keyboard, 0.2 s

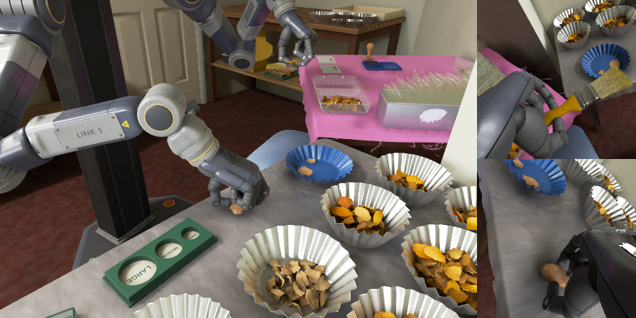R -6 401 496, 0 100 0, 100 0 0, 14, tips 17 26 107, 17 66 108, 7 44 68, -10 41 60, -21 40 54. L 137 240 863, -16 97 -21, -80 0 60, 4, tips 18 -33 106, 18 -59 107, 6 -45 62, -10 -43 56, -22 -42 51. Base. Camera 405, -1 51 86, 100 2 0

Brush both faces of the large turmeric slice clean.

R> f7 w1 x1 thumb 0 -2 0 index -1 3 2 L> a2 f2 s7 i1 l1 x4
